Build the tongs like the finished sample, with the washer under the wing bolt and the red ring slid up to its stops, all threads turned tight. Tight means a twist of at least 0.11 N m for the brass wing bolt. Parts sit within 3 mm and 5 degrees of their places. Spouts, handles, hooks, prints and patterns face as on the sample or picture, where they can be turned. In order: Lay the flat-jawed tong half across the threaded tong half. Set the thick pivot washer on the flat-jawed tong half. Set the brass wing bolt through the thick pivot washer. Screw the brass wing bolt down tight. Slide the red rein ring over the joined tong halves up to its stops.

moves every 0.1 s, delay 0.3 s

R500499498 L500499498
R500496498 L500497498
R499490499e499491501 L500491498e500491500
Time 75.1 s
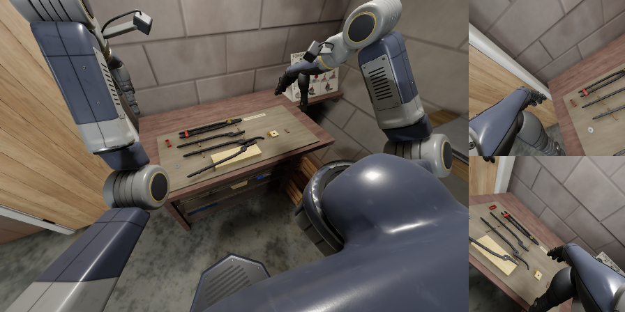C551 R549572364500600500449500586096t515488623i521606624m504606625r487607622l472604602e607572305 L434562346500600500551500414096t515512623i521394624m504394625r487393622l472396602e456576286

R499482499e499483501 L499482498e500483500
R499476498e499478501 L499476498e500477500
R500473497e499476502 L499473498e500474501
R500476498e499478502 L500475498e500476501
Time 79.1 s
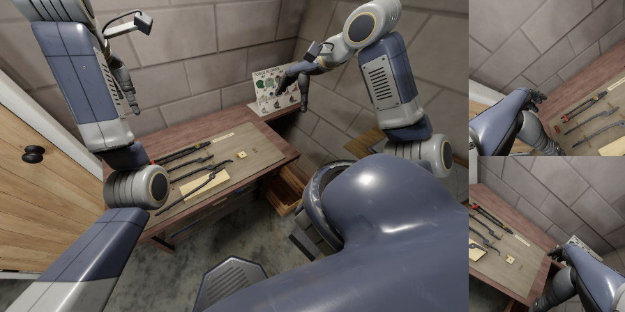C551 R549572364500600499449500586096t515488623i521606624m504606625r487607622l472604602e607572305 L435562346500600500551500414096t515512623i523395624m505394625r487425619l473413609e456576286

Ll500499487
Lt500499501i500503501m500502500r500500497l501499495
L500507500t500490501i500513501m500510500
L501518502t500488501i500514501m500512500
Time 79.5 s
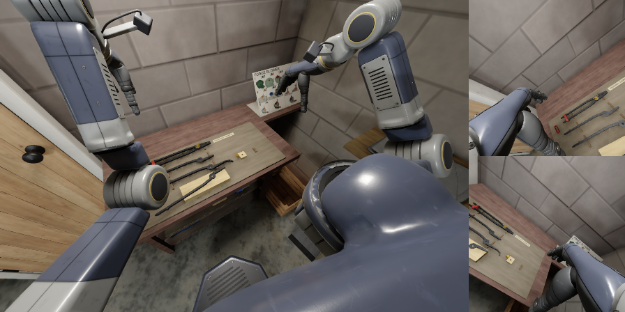C551 R549572364500600500449500586096t515488623i521606624m504606625r487607622l472604602e607572305 L435562346500600500551500414096t515512623i523394624m506394625r490460568l478461564e456576286

L501532506t500486501i501511500m500512500
L502542509t500487500i501510500m500512500
L502547510t500487500i500511500m500512500
L502549510t500488500i500511500m500512500
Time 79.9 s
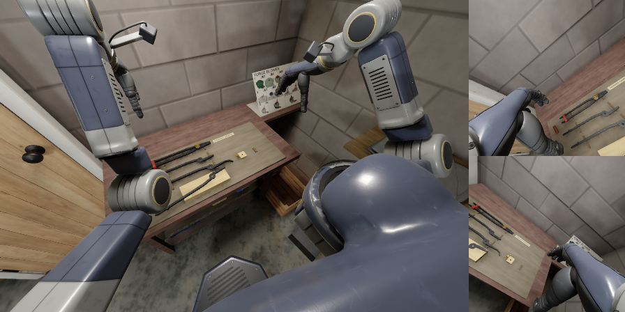C551 R549572364500600500449500586096t515488623i521606624m504606625r487607622l472604602e607572305 L435567347500600500551500414080t515501624i523408626m506405625r490460566l479461560e456580285

L502550510t500489500i500511500m500512500
L502550510t500490500i500512500m500512500
L502550510t500491500i500512500m500512500
L502550510t500491500i500506500m500505500
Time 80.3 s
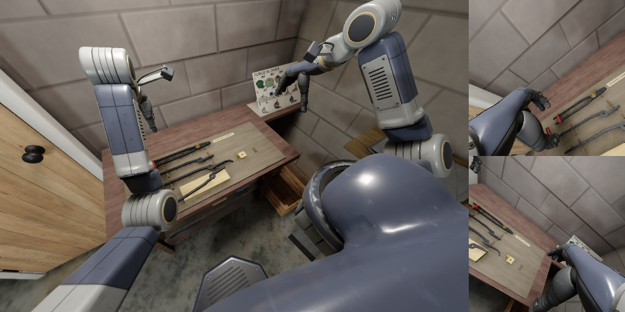C551 R549572364500600500449500586096t515488623i521606624m504606625r487607622l472604602e607572305 L436588352500600499551500414050t515486624i524421626m506420625r490460566l479461560e457593280

L502550510t500497500i500504500m500505500
L503549510t500496500
L503549510t500496499i500504499m500503499l500500499
L502550511501501500500t500499500i500501500m501501500
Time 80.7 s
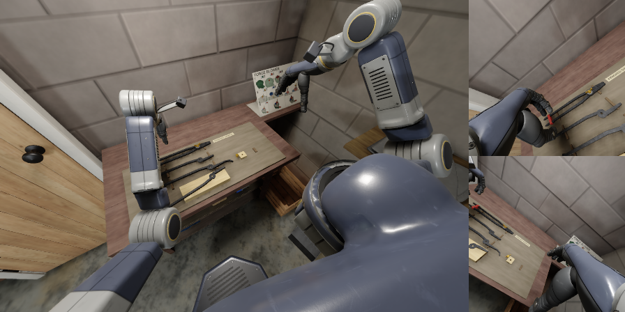C551 R549572364500600500449500586096t515488623i521606624m504606625r487607622l472604602e607572305 L437611358500600499551499414027t515474625i524434626m506432625r490460566l479461560e458605274

L501549510t500499500
L501547508
L502542506
L501536503
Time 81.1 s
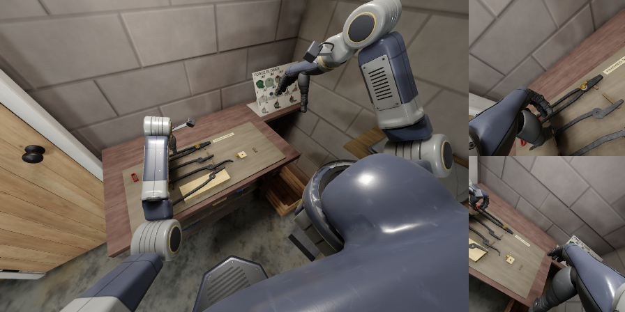C551 R549572364500600500449500586096t515488623i521606624m504606625r487607622l472604602e607572305 L438633363500600500550500414021t515472624i524436626m506435625r490460566l479461559e458612269

L500528501
L499520500
L499511499
hold
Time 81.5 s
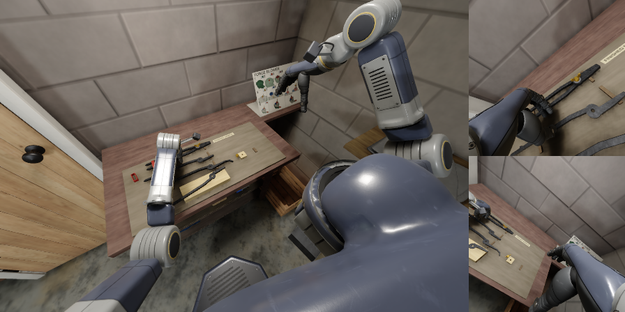C551 R549572364500600500449500586096t515488623i521606624m504606625r487607622l472604602e607572305 L439651366500600500550500414021t515471624i524436626m507435625r490460566l479461559e457615266

hold
L500499498
hold
hold
hold
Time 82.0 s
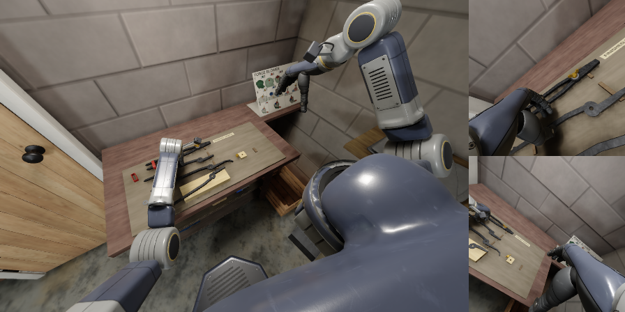C551 R549572364500600500449500586096t515488623i521606624m504606625r487607622l472604602e607572305 L439656366500600500550500414021t515471624i524436626m507435625r490460566l479461559e456616265

hold
hold
L499498498
hold
L500499498
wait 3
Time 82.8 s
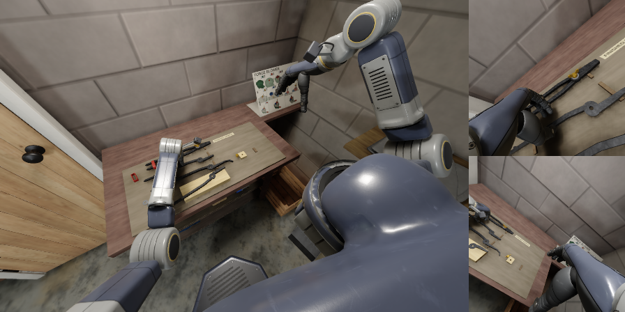C551 R549572364500600500449500586096t515488623i521606624m504606625r487607622l472604602e607572305 L439655366500600500550500414021t515471624i524436626m507435625r490460566l479461559e457616265

L500502498
L500504499
L500505499
L499504499
L499505498
L500505498
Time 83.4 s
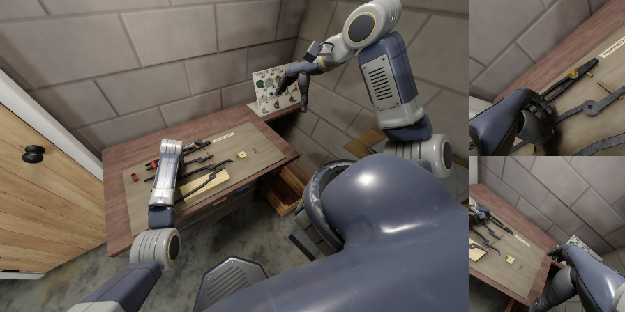C551 R549572364500600500449500586096t515488623i521606624m504606625r487607622l472604602e607572305 L439657366500600500550500414021t515471624i524436626m507435625r490460566l479461559e457616265

L500505499
L500505499
L500504499
L500504498
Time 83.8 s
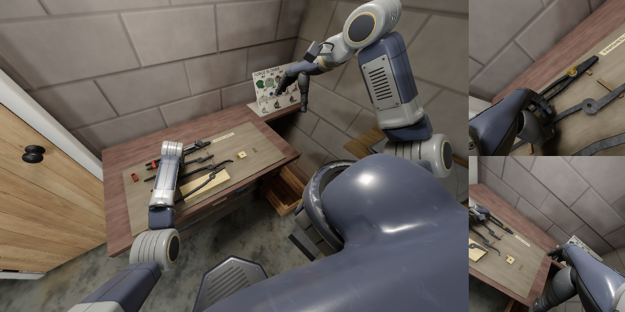C551 R549572364500600500449500586096t515488623i521606624m504606625r487607622l472604602e607572305 L439659366500600500550500414021t515471624i524436626m507435625r490460566l479461559e456617264

L500505498
L499505498
L499503499
hold
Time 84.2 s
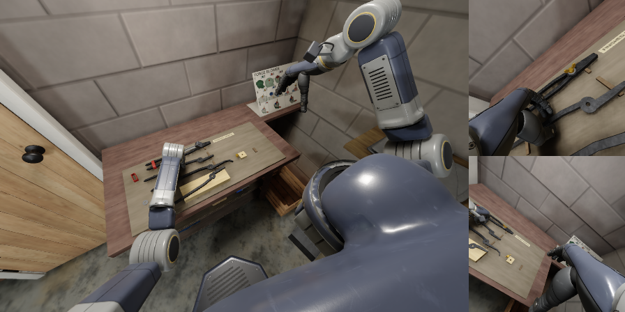C551 R549572364500600500449500586096t515488623i521606624m504606625r487607622l472604602e607572305 L439662366500600500550500414021t515471624i524436626m507435625r490460566l479461559e456617264

hold
hold
Lt500495500i500507500m500505500
L500499498
Lt500495500i500507499m500506500
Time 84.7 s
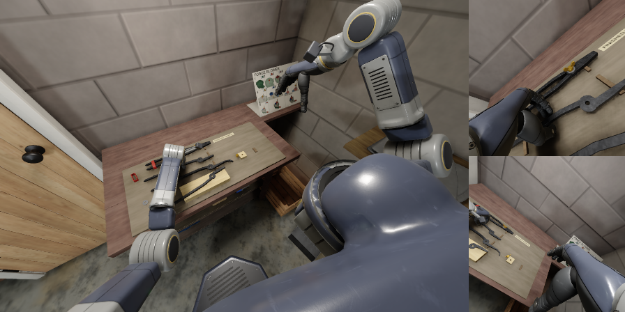C551 R549572364500600500449500586096t515488623i521606624m504606625r487607622l472604602e607572305 L439663366500600500550500414021t515471624i524436626m507435625r490460566l479461559e456617264

Lt500496500i500507499m500506500
Lt500496500i500503500m500506500
Lt499500500i499500500m499506500
Lt500497499i499503499m499502499
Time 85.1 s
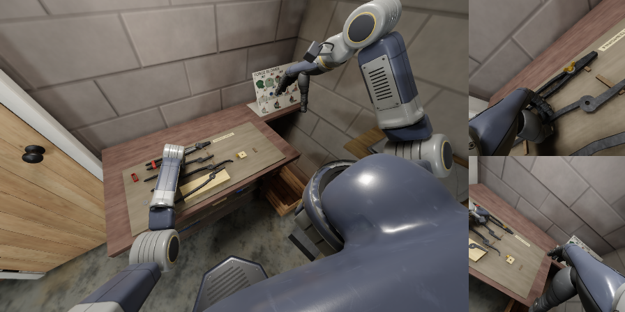C551 R549572364500600500449500586096t515488623i521606624m504606625r487607622l472604602e607572305 L439663366500600500550500414009t515466624i524443626m507441626r490460566l479461559e456617264

Lt501490497i499506498m499504497r500499499l500500499
Lt502483494i498509497m500506496r500500497l500500497
Lt502481493i498509497m500508496
Lr500500497l501500497
Lr500500497
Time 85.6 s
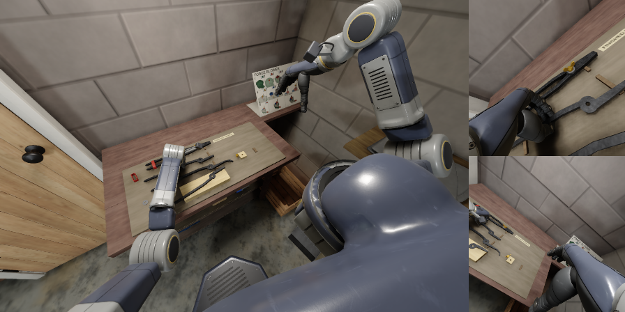C551 R549572364500600500449500586096t515488623i521606624m504606625r487607622l472604602e607572305 L439663366500600500550500414006t515466625i524445626m506445625r490460565l479461559e456617264

Li498510496r500500497l501499498
Lr500500497l500500498
hold
L500494499r500499497l500500498
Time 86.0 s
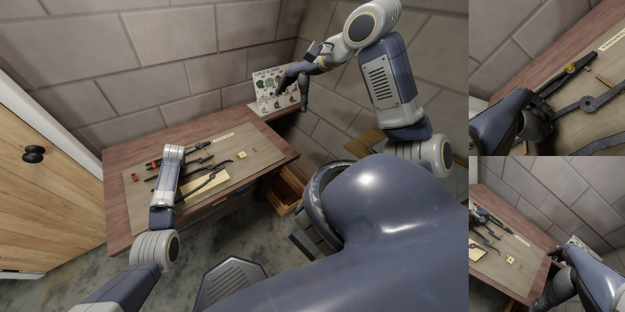C551 R549572364500600500449500586096t515488623i521606624m504606625r487607622l472604602e607572305 L439663366500600500550500414005t515465624i524445626m507445625r491460561l479461555e456617264

L500485499
L502474496
R500499498 L506467489500499500500r499499499l500499499e509501498
L512471480500498500500
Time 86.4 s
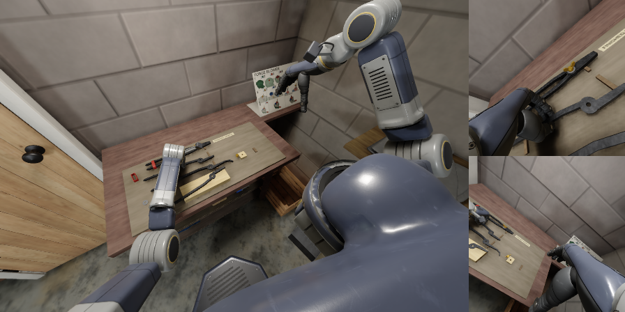C551 R549572364500600500449500586096t515488623i521606624m504606625r487607622l472604602e607572305 L439662366500600500550500414005t515465624i524445626m507445625r491460558l479460553e456617264

L519483470500496500500
L523494464500496500500r500498499l500499499
L523498463500496500500
L521500466499496500500
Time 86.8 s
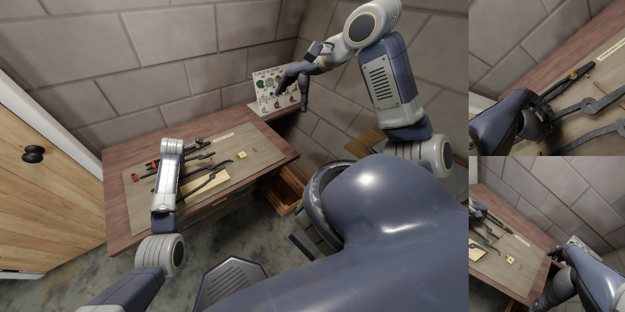C551 R549572364500600500449500586096t515488623i521606624m504606625r487607622l472604602e608572305 L443650360500600500552500415005t515465624i524445626m507445625r490459557l479459552e459619262

L519501471499497500500
L515503477499498500500
L510506484500498500500
L505506491
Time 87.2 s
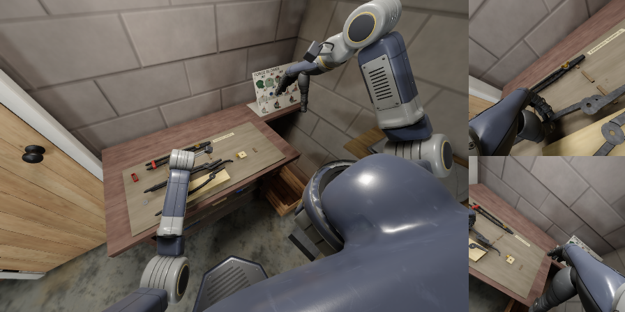C551 R549572365500600500449500586096t515488623i521606624m504606625r487607622l472604602e607572305 L452650345500600500557501418005t515465624i524445626m507445625r490457556l478458551e463626251

L502503496
L500500498
L499499498499500500500
hold
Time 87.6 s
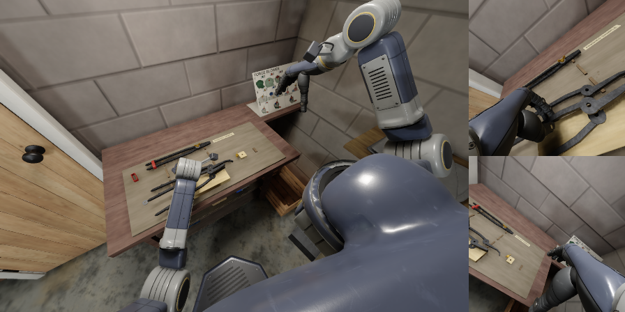C551 R549572365500600500449500586096t515488623i521606624m504606625r487607622l472604602e607572305 L456652340500600501559501419005t515465624i524445626m507445625r490457556l478458551e464630245

hold
L502499496500499500500
L504500494500498500500
L505500493500497500500
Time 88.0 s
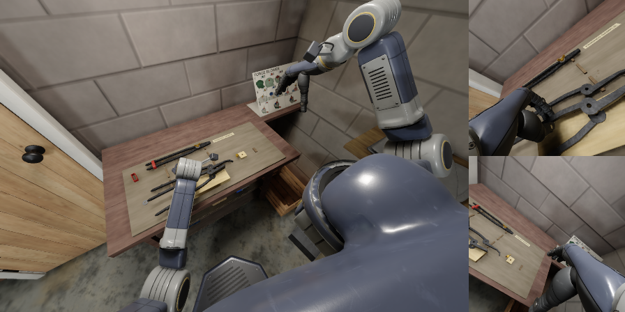C551 R549572365500600500449500586096t515488623i521606624m504606625r487607622l472604602e607572305 L456652340500600500559500419005t515465624i524445626m507445625r490457556l478458551e464630245

L504500493500497501500
L502502495
L500504498
L500505499
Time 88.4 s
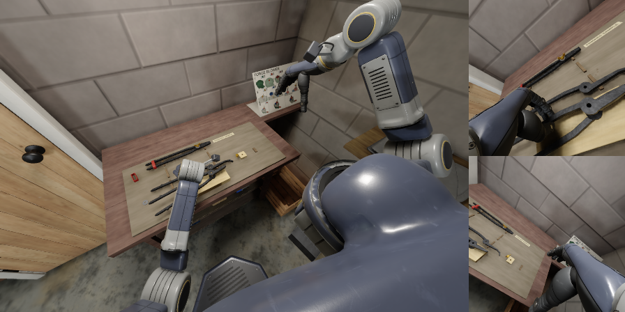C551 R549572365500600500449500586096t515488623i521606624m504606625r487607622l472604602e607572305 L458653338499600500562500422005t515465624i524445626m507445625r490457556l478458551e464630244

L500506499
L500505498
L500503498
L500501499t503483494
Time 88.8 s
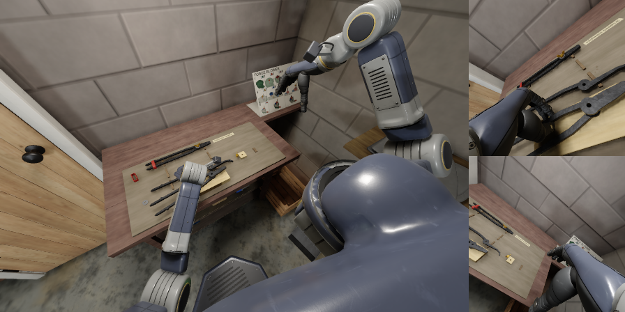C551 R549572365500600500449500586096t515488623i521606624m504606625r487607622l472604602e607572305 L458655337499600499563500422005t515465624i524445626m507445625r490457556l478458551e464630243

hold
hold
hold
hold
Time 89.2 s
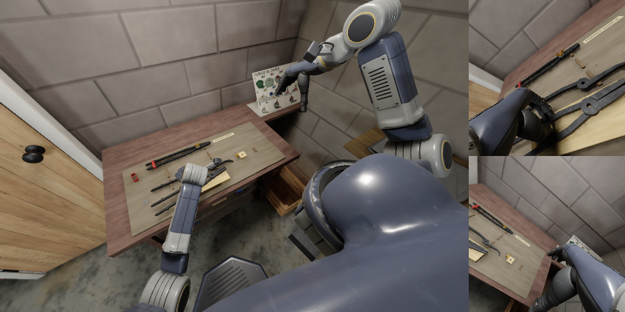C551 R549572365500600500449500586096t515488623i521606624m504606625r487607622l472604602e607572305 L458657337499600500563501422005t515465624i524446626m507445625r490457556l478458551e464631242

L499500498t502491497i499505498m499504498
Lt501500500i500500501m500501500
Lt500501500i500498500m500498500
Lt500502500i500497500m500497500
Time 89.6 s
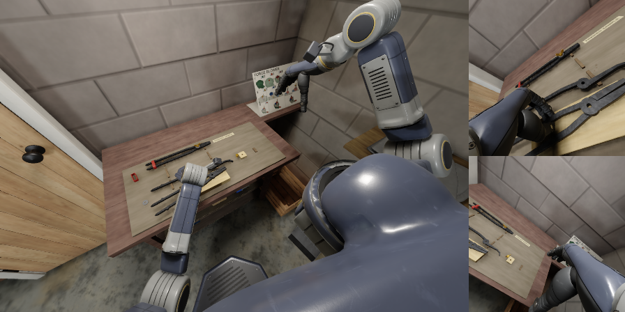C551 R549572365500600500449500586096t515488623i521606624m504606625r487607622l472604602e607572305 L458657337499600500563501422005t515465624i524446626m507445625r490457556l478458551e464631242

Lt500503500i500495500m500496500
Lt500503500i500496500m500496500
L500500499t500504500i500496500m500498500
hold
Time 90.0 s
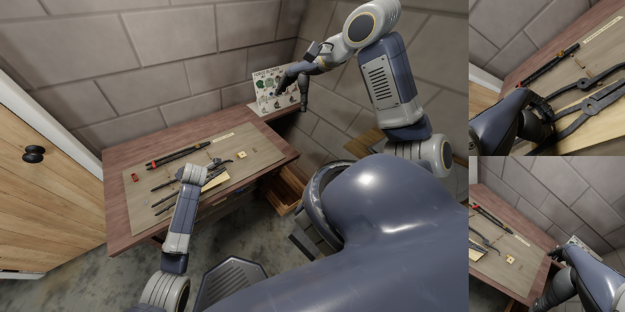C551 R549572365500600500449500586096t515488623i521606624m504606625r487607622l472604602e607572305 L458657337499600500562501422009t516467624i524444626m507442626r490457556l478458551e464631242

Lt500503500
Lt500503500i500498500
hold
hold
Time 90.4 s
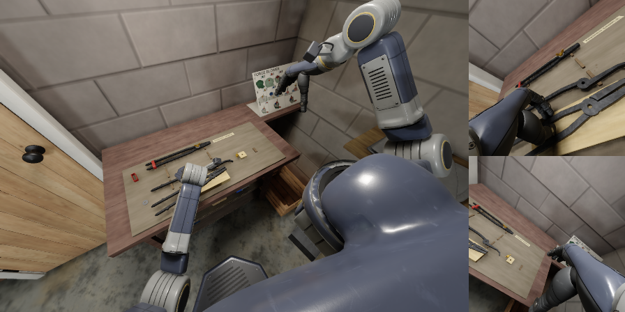C551 R549572365500600500449500586096t515488623i521606624m504606625r487607622l472604602e607572305 L458657337499600499563500422015t515470624i524440625m507439626r490457556l478458551e464631242

Lt500501500i500501500
L499496499t500498500m500500499r500503510l501503509
L499488499t500491498i499504499m499503498r500502508l501502507
L500481499t501485496i499506498m499506497r500501503l500500503
L500478499t501486496i499506498r500500497l500500498
L500480499t499505502i500495501m500496502r500500502l500500502
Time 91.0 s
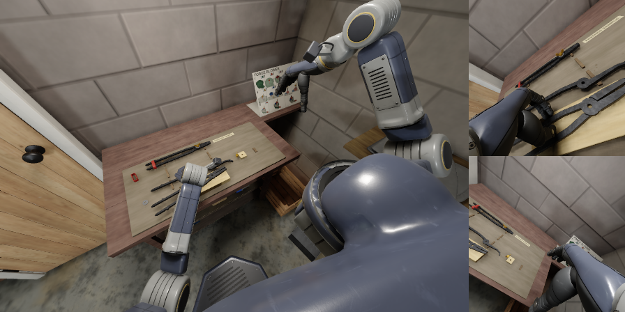C551 R549572365500600500449500586096t515488623i521606624m504606625r487607622l472604602e607572305 L458657337499600499562500422017t515472624i524440625m507440625r490458558l479460553e464631243

L500484498i501493502r500500505l500500502
L500489498t499509503r500500504l500500502
Ll500500501
hold
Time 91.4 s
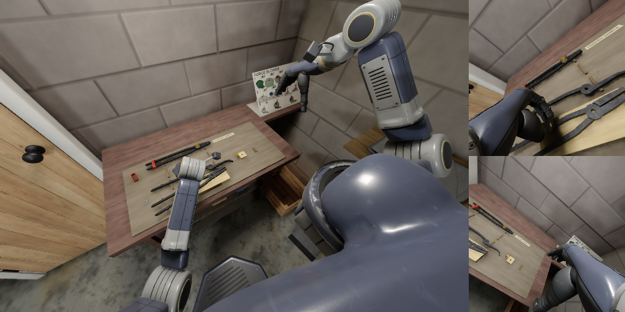C551 R549572365500600500449500586096t515488623i521606624m504606625r487607622l472604602e607572305 L458648337499600500563500422000t516459621i523444624m506444623r490460562l479461556e465629245

L499500499
Ll501500501
hold
hold
Lt500505501i500494501m500503497
